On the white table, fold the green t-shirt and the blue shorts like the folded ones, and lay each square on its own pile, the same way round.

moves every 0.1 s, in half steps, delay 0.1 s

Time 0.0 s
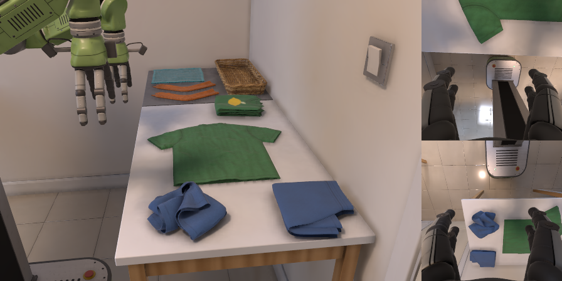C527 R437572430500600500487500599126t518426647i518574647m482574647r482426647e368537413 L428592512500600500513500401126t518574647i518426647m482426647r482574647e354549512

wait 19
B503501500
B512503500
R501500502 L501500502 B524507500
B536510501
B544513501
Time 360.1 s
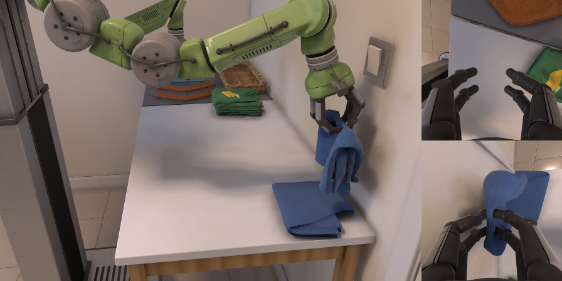C527 R569584427537593503408537492003t519489644i518508643m482508643r482489644e472547429 L465602585500600500594500535050t519533647i518467647m482467647r482533647e409551533

hold
hold
hold
hold
R498498501500498500500
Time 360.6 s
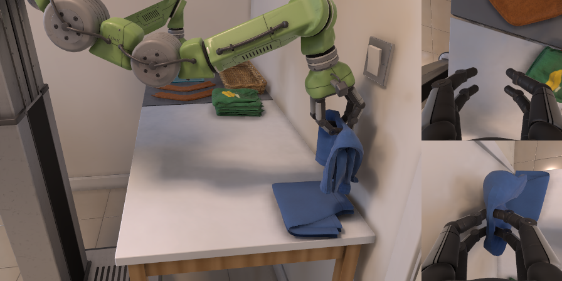C527 R569584427537593503408537492003t519489644i518508643m482508643r482489644e472547429 L465602585500600500594500535050t519533647i518467647m482467647r482533647e409551533

hold
hold
hold
hold
hold
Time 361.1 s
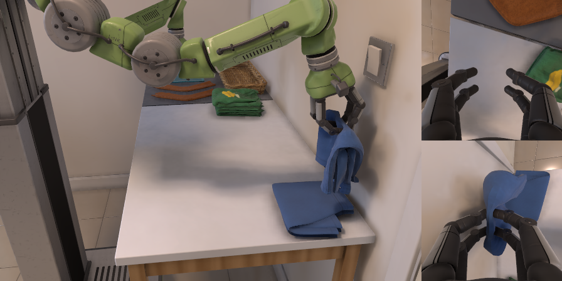C527 R570584427537593504408537491003t519489644i518508643m482508643r482489644e472547429 L465602585500600500594500535050t519533647i518467647m482467647r482533647e409551533

hold
hold
hold
hold
hold
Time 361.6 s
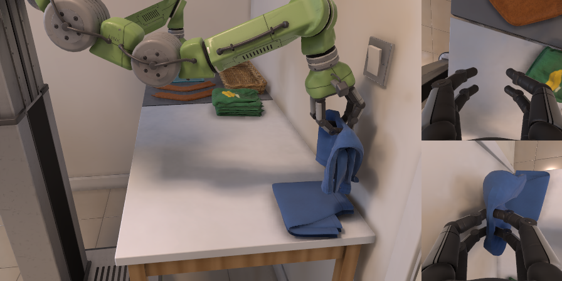C527 R570584427537593504408537491003t519489644i518508643m482508643r482489644e472547429 L465602585500600500594500535050t519533647i518467647m482467647r482533647e409551533

hold
hold
hold
hold
hold
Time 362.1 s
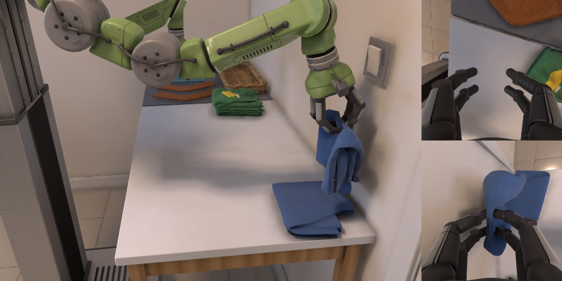C527 R570584427537593504408537491003t519489644i518508643m482508643r482489644e472547429 L465602585500600500594500535050t519533647i518467647m482467647r482533647e409551533

hold
hold
hold
hold
hold
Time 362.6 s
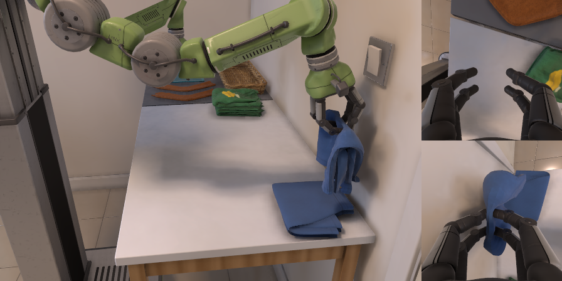C527 R570584427537593504408537491003t519489644i518508643m482508643r482489644e472547429 L465602585500600500594500535050t519533647i518467647m482467647r482533647e409551533

hold
hold
hold
hold
hold
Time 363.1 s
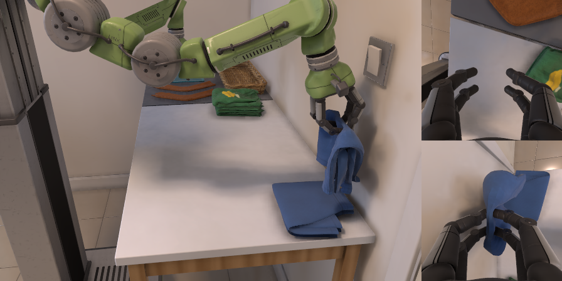C527 R570584427537593504408537491003t519489644i518508643m482508643r482489644e472547429 L465602585500600500594500535050t519533647i518467647m482467647r482533647e409551533

hold
hold
hold
hold
hold
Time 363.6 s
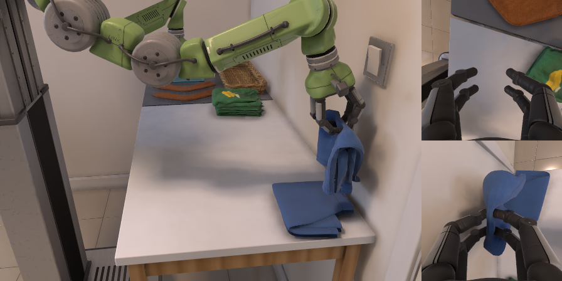C527 R570584427537593504408537491003t519489644i518508643m482508643r482488644e472547429 L465602585500600500594500535050t519533647i518467647m482467647r482533647e409551533

hold
L503494486497500499500t500501500r500501500
L510490472496500498500t500503500i500498500m500498500r500503500
L514488464496500498500t500506500i500494500m500494500r500506500
L515488461496500498500t500502500i500498500m500497500r500502500
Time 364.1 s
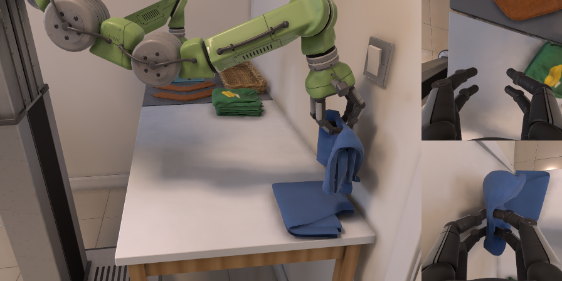C527 R570584427537593504408537491003t519489644i518508643m482508643r482488644e472547429 L467601581501600498594500535052t519534647i518466647m482466647r482534647e408550533

L516486458494502499500t500506500i500494500m500493500r500506500
L519484456493502497500t500502500i500498500m500497500r500502500
L522484454493500497500t500508500i500492500m500492500r500508500
Re502498499 L524484453493500497500t500502500i500497500m500498500r500502500e507508503
Re497484499 L524482450493502497500t500507500i500493500m500494500r500507500e507512503
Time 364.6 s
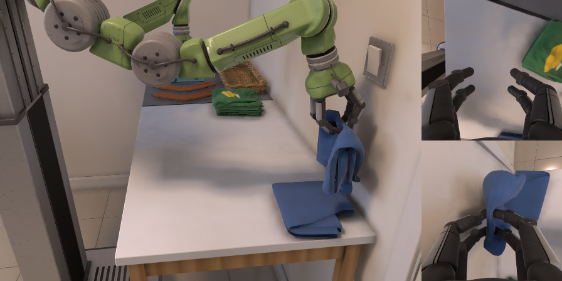C527 R570584427537593504408537491003t519489644i518508643m482508643r482488644e472546429 L474597567502600493594500534069t519543647i518458647m482458647r482542647e408550532

R497498499e497488499 L528482448493502497500t500505500i500494500m500494500r500506500e509502503
Re500494500 L528482445491500497500t500505500e507498503
Re502502499 L530482444491500497500e515498504
L534480443491500497500
L534480443491502497500
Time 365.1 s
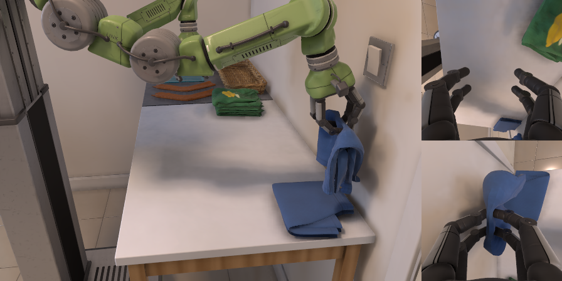C527 R569584427537593504408537491003t519489644i518508643m482508643r482488644e471545429 L482592553504599487594500533079t519548647i518452647m482452647r482548647e410550532

L536482442491502497500
L537482444491500497500
L539480443489500495500
L539480443489502495500
L540482445488502496500
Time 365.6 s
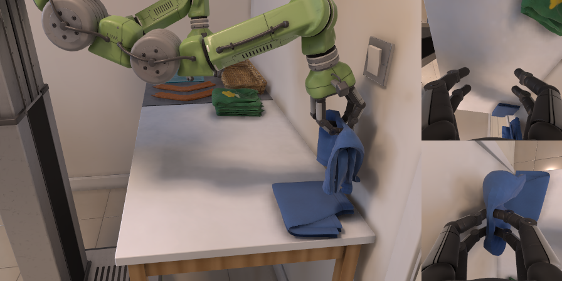C527 R570584427537593504408537491003t519489644i518508643m482508643r482488644e472545429 L494587536507597478595500532079t519548647i518452647m482452647r482548647e418551533

L543482445488500496500
L543482445488500496500
L544482444488502493500
L544482447488502493500
L543482449488500496500
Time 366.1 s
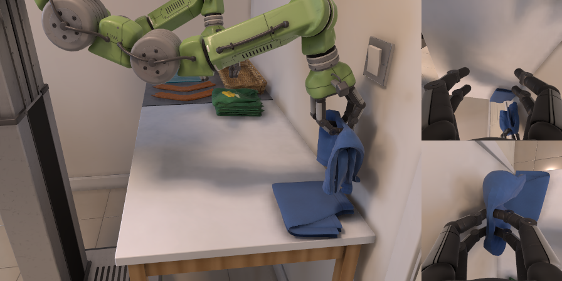C527 R570584427537593504408537491003t519489644i518508643m482508643r482488644e471545429 L506583521510594469595500531079t519548647i518452647m482452647r482548647e426552533

L543482452489500495500
L544484454489500495500
L542486455491500497500
L542486458491502497500
L540486459489502495500
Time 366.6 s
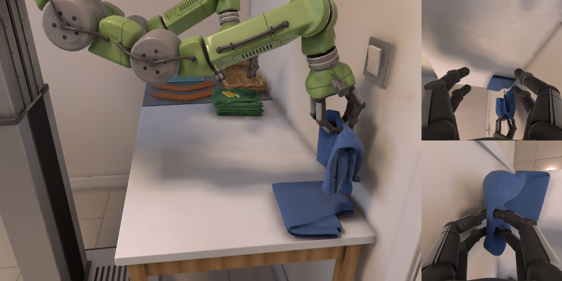C527 R570584427537593504408537491003t519489644i518508643m482508643r482488644e471545429 L520578507512591459595501530079t519548647i518452647m482452647r482548647e440551531

L539486462489500495500
L537488466492500496500
L535488467493500497500
L532490469493500497500
L530490473492500496500
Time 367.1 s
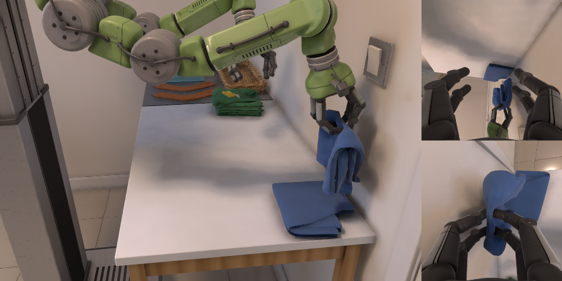C527 R570584427537593504408537491003t519489644i518508643m482508643r482488644e471545429 L530576496514587453596501529079t519548647i518452647m482452647r482548647e449549529

L529490476492500496500
L524492479e526498495
Re503496501 L511494488e518504495
L501496497499500498500
hold
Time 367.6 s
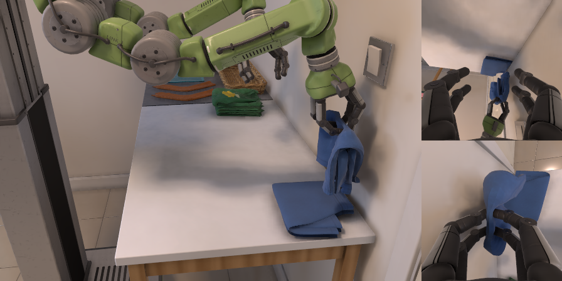C527 R570584427537593504408537491003t519489644i518508643m482508643r482488644e471545429 L536574491515585450596500529079t519548647i518452647m482452647r482548647e454548528

hold
hold
hold
L499500503
L498500504
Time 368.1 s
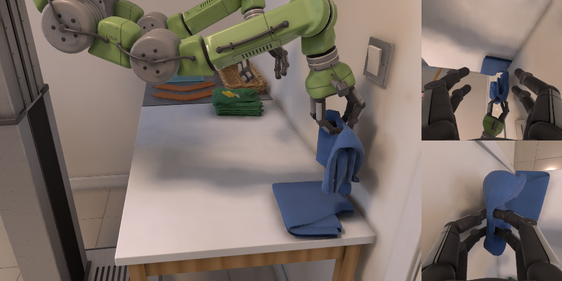C527 R570584427537593504408537491003t519489644i518508643m482508643r482488644e471545429 L536574492516585449596500529079t519548647i518452647m482452647r482548647e454549528

hold
L497498502
hold
hold
hold
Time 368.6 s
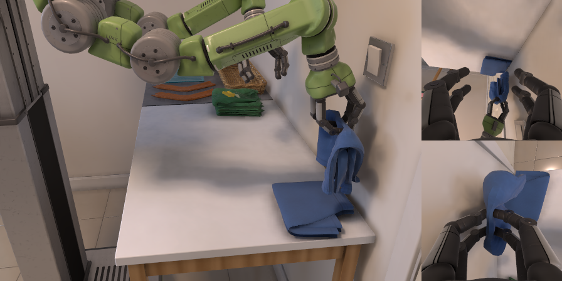C527 R570584427537593504408537491003t519489644i518508643m482508643r482488644e471545429 L536574492516585449596500529079t519548647i518452647m482452647r482548647e454549528

hold
L498500501
L497504502
Re504504499 L497508502e503510501
Re507508500 L497512502e504516499
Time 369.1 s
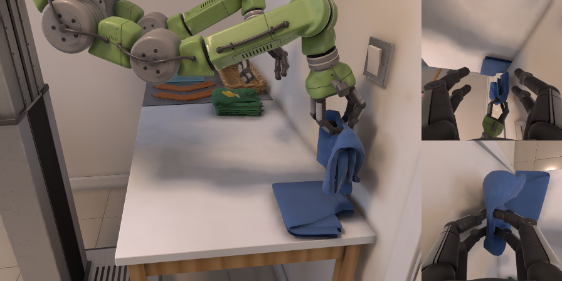C527 R570584427537593504408537491003t519489644i518508643m482508643r482488644e471545429 L536575492516585449596500529079t519548647i518452647m482452647r482548647e454549528

R496496501e507512500 L497516499e504518499
Re507512500 L498520501e503522501
R498496501e510514501 L498526501e503526501
R498496501e512518499 L498530501e503530501
Re512518499 L497534499e503534501
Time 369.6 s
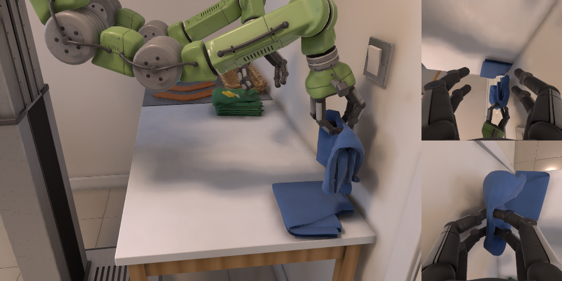C527 R570584427537593504408537492003t519489644i518508643m482508643r482488644e473550429 L536582492516585449596500529079t519548647i518452647m482452647r482548647e454557528

Re510516501 L496536501e503534501
Re510514501 L497536502e501532502
Re510514501 L497534502e501530502
Rr500535478e510514501 L498530501e503530501
Re510514501 L498528501e506528501
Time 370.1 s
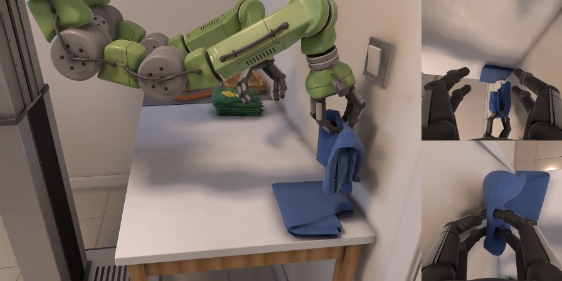C527 R570584427537593504408537491003t519489644i518508643m482508643r482488644e474555429 L536592492516585449596500529079t519548647i518452647m482452647r482548647e454566528

Re510514501 L498526501e504528499
Re510512501 L496526501e503528501
Re510512501 L496526501e503526501
Re510510501 L498524501e503524501
Re510510501 L498524501e503522501
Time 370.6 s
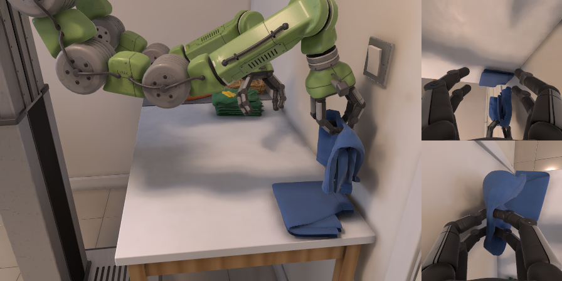C527 R570584427537593504408537491003t519489644i518508643m482508643r482489644e476559429 L536600492516585449596500529079t519548647i518452647m482452647r482548647e454574528

Re508510502 L497522502e503520501
Re507508500 L496520501e503520501
Re507506500 L498516501e504518499
Re507506500 L498516501e504516499
Re507506500 L497516502e503516501
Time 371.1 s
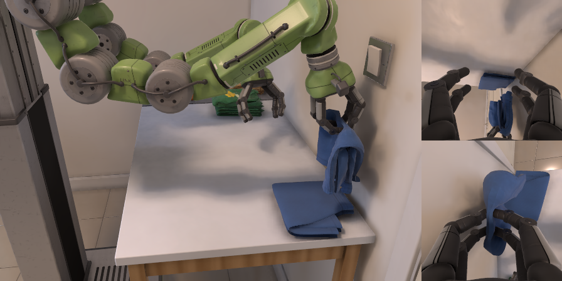C527 R570584427537593504408537491003t519489644i518508643m482508643r482489644e477561429 L536605492516585449596500529079t519548647i518452647m482452647r482548647e454578528

Re507506500 L496514501e503516501
Re506506501 L497514499e503514501
Re506504501 L498512501e504512499
Re506504501 L498510501e506510501
Re506504501 L498510501e503510501
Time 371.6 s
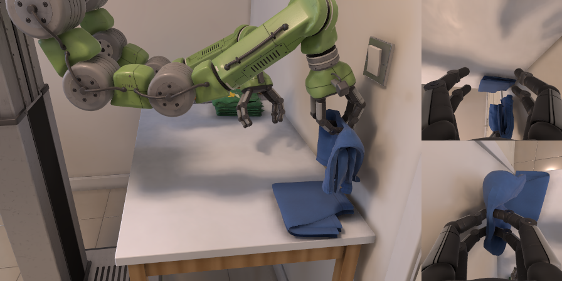C527 R570584427537593504408537491003t519489644i518508643m482508643r482489644e479563429 L536610492516585449596500529079t519548647i518452647m482452647r482548647e454583528

R497498502e506504501 L498510501e503510501
Re506504501 L497510502e503510501
Re506502501 L497508502e503510501
Re504502499 L497508499e503508501
R497500499e504502499 L497508499e503506501
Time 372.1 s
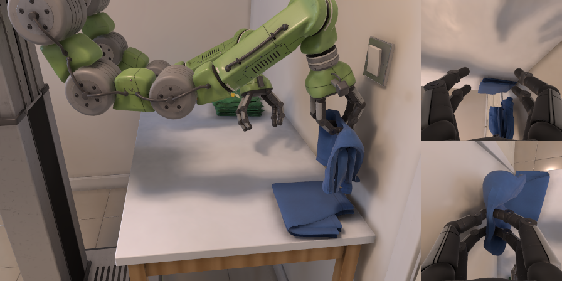C527 R570584427537593504408537491003t519489644i518508643m482508643r482489644e479564429 L536612492516585449596500529079t519548647i518452647m482452647r482548647e454586528

Re504502499 L498506501e503504501
Re503502501 L498504501e504504502
Re504500502 L498504501e503504501
R497498502e504500502 Le503504501
Re504500502 L497502502e503504501
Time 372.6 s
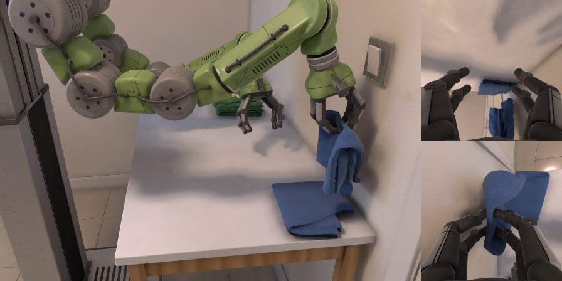C527 R570584427537593504408537491003t519489644i518508643m482508643r482489644e479565429 L536614492516585449596500529079t519548647i518452647m482452647r482548647e454587528

Re506502501 L497500502e503502501
Le504504499
Re504502499 Le506504501
hold
hold
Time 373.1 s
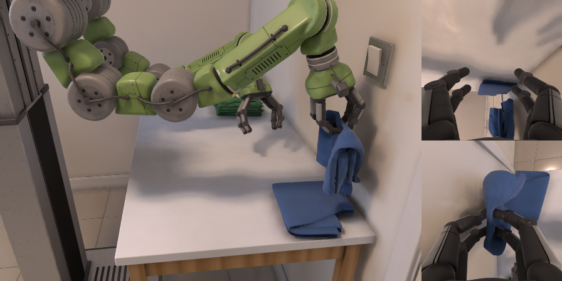C527 R570584427537593504408537491003t519489644i518508643m482508643r482489644e480565429 L536614492516585449596500529079t519548647i518452647m482452647r482548647e454589528

hold
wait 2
R496500501499500496500
R494504502501500490500
R493506500501500487500
R493506500502500484500
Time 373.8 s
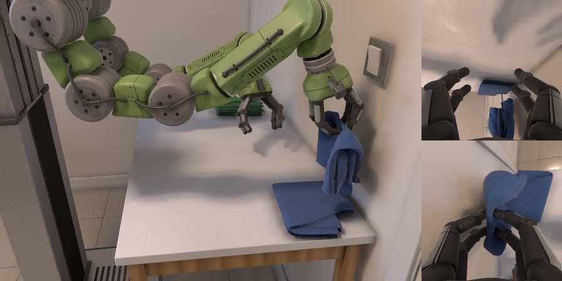C527 R569585427542591504410543492003t519489644i518508643m482508643r482488644e477569429 L536614492516585449596500529079t519548647i518452647m482452647r482548647e454589528

R493508500501500483500
R491508501501500480500
R491510501501500480500
R493512500501498480500t500524487
R494512502501498480500
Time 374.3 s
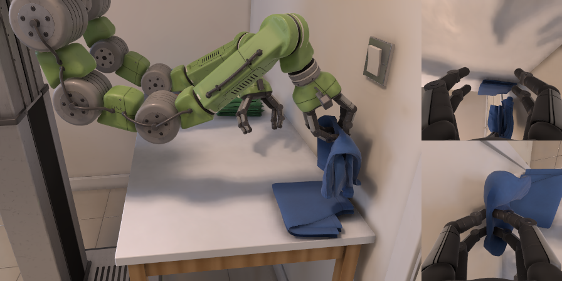C527 R568588427558582505419558493003t519489644i518508643m482507642r482488644e468581429 L536614492516585449596500529079t519548647i518452647m482452647r482548647e454589528

R492510503503500479500
R491512501503500479500i500468480m500469480
R491510501500500478500
R491510501501500480500t499525486r500536477
R492510503501500480500
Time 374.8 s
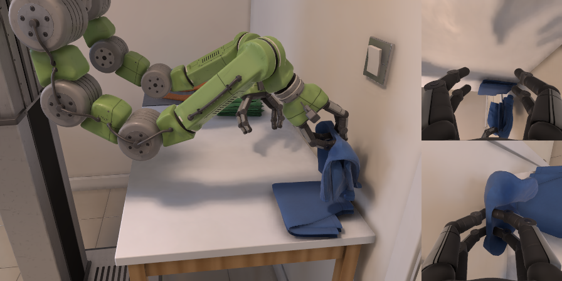C527 R567591427571570506430571494003t519489645i518507643m482507642r482488645e460589429 L536614492516585449596500529079t519548647i518452647m482452647r482548647e454589528

R494510502501500483500
R496508501502500484500m500469480
R494506499502500484500
R494506499501500487500
R496502501
